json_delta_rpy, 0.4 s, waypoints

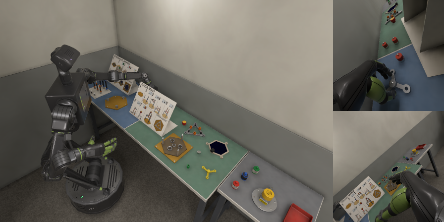R 277 -380 376, 23 92 -31, 97 -25 0, 96, tips 15 -12 123, 21 106 124, 4 106 125, -13 107 122, -28 104 102. L 574 482 35, 0 -1 -100, -84 54 0, 38, tips 15 -20 124, 23 -74 126, 6 -73 125, -10 -41 67, -21 -39 60. Base. Camera 496 -1109 1141, 11 77 -63, 99 -10 4

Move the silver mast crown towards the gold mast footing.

{"right": {"position": {"x": -0.2, "y": 0.3, "z": 0.1}, "thumb": {"thumb_x": 0.0, "thumb_y": 0.1, "thumb_z": 0.0}, "index": {"index_x": 0.0, "index_y": -0.1, "index_z": 0.0}, "ring": {"ring_x": 0.0, "ring_y": -0.1, "ring_z": 0.0}}, "left": {"position": {"x": -0.1, "y": -0.9, "z": -10.3}, "rotation": {"roll": 0.1, "pitch": 0.0, "yaw": 0.0}, "grip": 0.40, "thumb": {"thumb_x": 0.0, "thumb_y": 0.6, "thumb_z": 0.0}, "middle": {"middle_x": 0.0, "middle_y": -0.7, "middle_z": 0.3}, "ring": {"ring_x": 0.0, "ring_y": -0.1, "ring_z": 0.0}, "little": {"little_x": -0.6, "little_y": -0.8, "little_z": -0.7}}}
